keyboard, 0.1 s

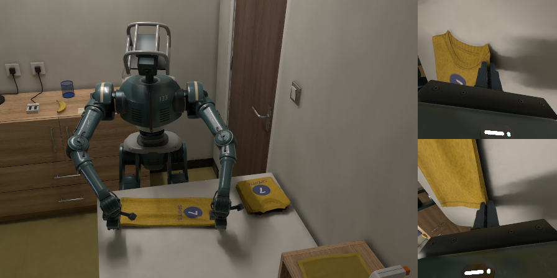R -355 1273 1390, -1 89 46, 3 46 -89, 4. L 85 1272 1408, -1 89 46, 5 46 -89, 5. Base. Camera 2077, 2 51 86, 100 -3 0

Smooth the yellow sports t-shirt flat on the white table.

R> x4 L> z2
